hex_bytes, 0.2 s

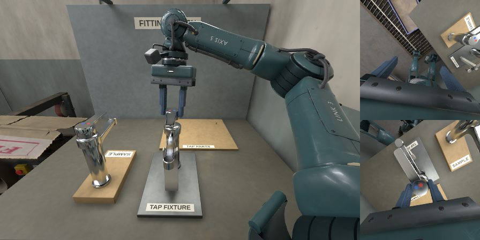R -22 157 384, -6 99 -16, -95 -1 31, 41. L -329 34 117, 0 100 0, 81 0 59, 110. Base. Head -36 26. Camera 370, 0 43 90, 100 0 0

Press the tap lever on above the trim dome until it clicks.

7F080186B800800800B6A800800800800800800000800800800800800
